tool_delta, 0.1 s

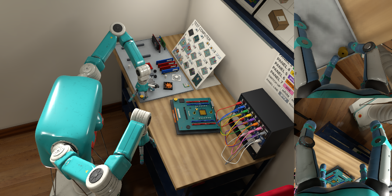R 23 1085 690, 0 100 -1, -18 1 98, 126, tips 0 -73 123, 72 0 123, 0 72 123, -72 0 123. L 38 1302 1214, 0 100 0, 58 -1 -82, 33, tips 0 23 123, 92 0 112, 0 -23 123, -93 0 112. Base. Camera 1326, 4 73 68, 100 -5 0

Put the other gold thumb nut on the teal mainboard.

R500500500r500500500 L500500500500500500496t500497500i504500496m500503500r496500497
